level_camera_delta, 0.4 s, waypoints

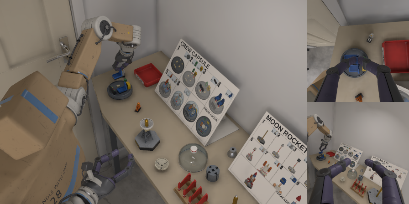R -103 880 683, 50 7 86, 85 -20 -48, 32, tips 0 -25 146, 0 24 147. L -180 1229 1485, -26 91 32, 85 6 52, 0, tips 0 7 145, 0 -9 146. Base. Camera 1362, -1 70 71, 100 2 0

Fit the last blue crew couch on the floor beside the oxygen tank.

R500500500500500500501t500500500i500501500 L499539500501500500500t500488494i500519491 B500500500
